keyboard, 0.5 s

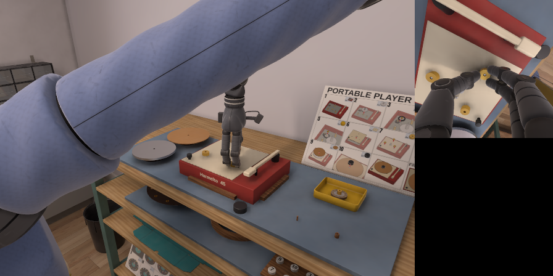R 72 418 818, 0 100 0, -31 0 -95, 12, tips 0 -19 176, 15 16 177, -15 15 177. Base. Camera 506, -1 39 92, 100 3 0

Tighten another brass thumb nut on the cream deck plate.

> d1 s1 k1 e51 x12
